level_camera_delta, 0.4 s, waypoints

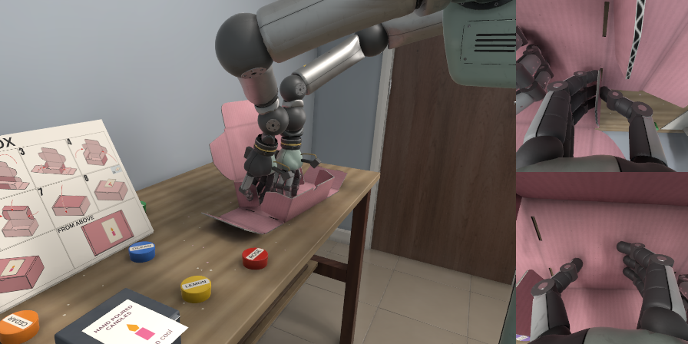R 98 402 1043, -1 100 0, -52 0 -85, 61, tips 0 -39 145, 23 30 146, 0 40 146, -23 41 146. L -14 376 957, -23 95 20, -62 2 -78, 0, tips 0 3 139, 23 -12 147, 0 -11 145, -23 -9 145. Base. Camera 423, 0 30 95, 100 -2 0

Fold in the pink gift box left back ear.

R501517501501499499501t500502500i500505501m500503501r500502501 L503514494499500500500t500482489i500516492m500513495r500512495 B500500500
